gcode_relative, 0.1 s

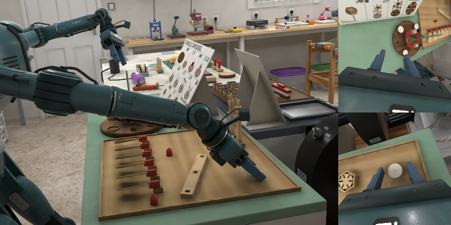R 724 -365 30, 67 0 -74, 0 -100 0, 58. L 434 381 213, 25 -51 -82, -44 -82 37, 48. Base. Camera 429 -1167 450, 12 95 -29, 99 -14 -8

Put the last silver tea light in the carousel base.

T1 G91 G1 X0.0 Y0.0 Z0.0 A0.0 B0.0 C0.0 S26.4
